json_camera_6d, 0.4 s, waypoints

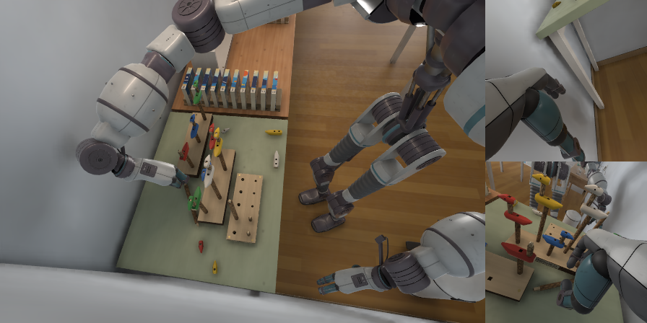R -237 62 799, 5 33 94, 97 20 -12, 14, tips 24 34 133, 26 83 135, 8 54 92. L 347 419 854, 8 46 89, 96 -28 6, 119, tips 21 14 152, 30 -130 154, 6 -130 154. Base. Camera 1627, -8 -46 -89
{"right": {"position": [-0.237, 0.062, 0.799], "rotation": [0.226, -0.923, 0.310, 0.973, 0.199, -0.117], "gripper": 0.014, "thumb": [0.024, 0.034, 0.133], "index": [0.026, 0.083, 0.135], "middle": [0.008, 0.054, 0.092]}, "left": {"position": [0.347, 0.419, 0.854], "rotation": [-0.273, -0.844, 0.461, 0.959, -0.278, 0.060], "gripper": 0.119, "thumb": [0.021, 0.014, 0.152], "index": [0.030, -0.130, 0.154], "middle": [0.006, -0.130, 0.154]}, "base": [0.000, 0.000, 0.000]}

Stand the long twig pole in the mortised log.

{"right": {"position": [-0.211, 0.112, 0.905], "rotation": [-0.311, -0.900, 0.307, 0.947, -0.319, 0.023], "gripper": 0.014, "thumb": [0.024, 0.034, 0.133], "index": [0.025, 0.083, 0.135], "middle": [0.008, 0.054, 0.093]}, "left": {"position": [0.348, 0.419, 0.854], "rotation": [-0.274, -0.845, 0.459, 0.959, -0.278, 0.061], "gripper": 0.119, "thumb": [0.021, 0.013, 0.152], "index": [0.030, -0.130, 0.154], "middle": [0.006, -0.130, 0.154]}, "base": [0.000, 0.000, 0.000]}
